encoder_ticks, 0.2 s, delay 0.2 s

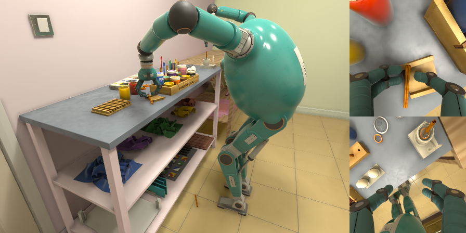R joints 136 108 -88 120 -65 102 -14, 373 -360 1043, -1 -1 -100, -54 -84 1, 61, tips 0 -40 145, 12 38 147, -12 38 147. L joints 133 103 -122 116 -80 62 -102, 440 384 855, 8 -8 -99, -70 -71 0, 21, tips 0 20 130, 12 -19 131, -12 -18 131. Torso joints 399. Base. Camera -127 1150 1167, 44 -80 -41, -88 -47 -3
3599,3274,1050,3417,1311,3207,1886,61,0,-40,145,12,38,147,-12,38,147,3556,3216,657,3365,1138,2749,890,21,0,20,130,12,-19,131,-12,-18,131,399,0,0,2048

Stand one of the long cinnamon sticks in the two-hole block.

3599,3274,1050,3417,1311,3207,1886,61,0,-40,145,12,39,147,-12,38,147,3555,3216,657,3366,1138,2749,890,11,0,15,130,12,-14,131,-12,-13,131,399,0,0,2048
